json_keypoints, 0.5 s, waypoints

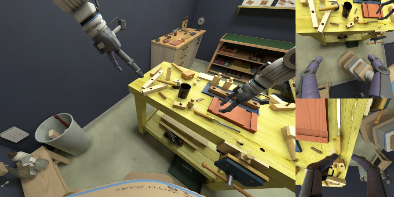R 449 -362 1054, 12 23 -97, -87 49 1, 35, tips 0 -27 146, 0 25 147. L 432 102 1254, 15 -40 -91, -63 -74 22, 122, tips 0 70 147, 0 -69 147. Base. Head 4 46. Camera 98 4 1455, 69 5 -72, 7 -100 0
{"right": {"points": [434.2, -389.7, 1169.6, 473.0, -376.1, 1053.5, 424.8, -348.7, 1053.8], "thumb": [0.0, -26.7, 146.3], "index": [0.0, 25.4, 146.5]}, "left": {"points": [414.7, 149.8, 1363.0, 387.9, 49.3, 1270.2, 477.0, 154.8, 1238.4], "thumb": [0.0, 69.8, 146.6], "index": [0.0, -68.5, 147.1]}, "base": [0.0, 0.0, 0.000], "head": [0.067, 0.799]}

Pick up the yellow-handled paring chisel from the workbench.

{"right": {"points": [453.4, -408.4, 1083.8, 494.3, -396.1, 967.7, 442.4, -366.6, 967.9], "thumb": [0.0, -28.3, 146.3], "index": [0.0, 28.0, 146.5]}, "left": {"points": [418.5, 148.5, 1361.7, 402.8, 61.2, 1264.9, 469.8, 140.5, 1241.0], "thumb": [0.0, 54.2, 146.0], "index": [0.0, -45.8, 146.6]}, "base": [0.0, -0.1, 0.000]}
